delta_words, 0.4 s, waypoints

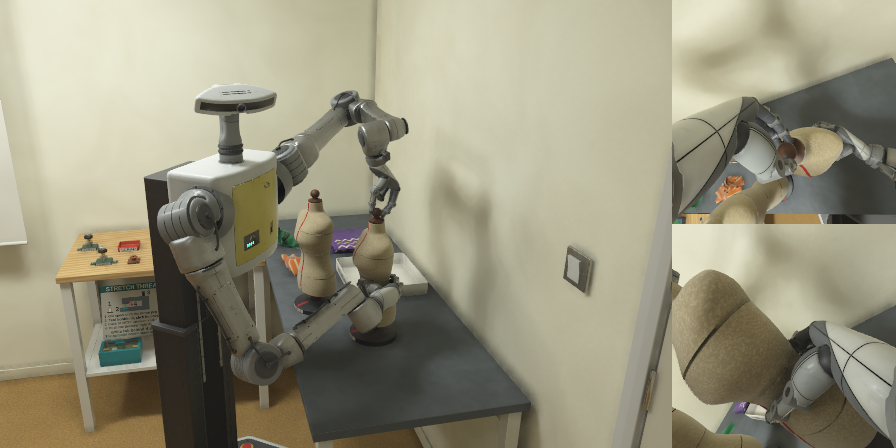R 131 787 1659, -28 7 96, 96 0 28, 88, tips 10 -4 134, 25 100 135, 6 100 135, -11 104 132. L 130 561 1673, -34 92 -20, -77 -40 -49, 22, tips 15 -28 134, 25 -66 135, 7 -68 135, -11 -46 60. Base. Camera 985, 0 34 94, 100 0 0

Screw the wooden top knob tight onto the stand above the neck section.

R left 1 away 1 tipaway 0 close 15t499523502i499482500m500490500r500497500 L left 1 up 1 near 4 cw 52 close 15t495479494i498511496m500509496r500500500 B500500500
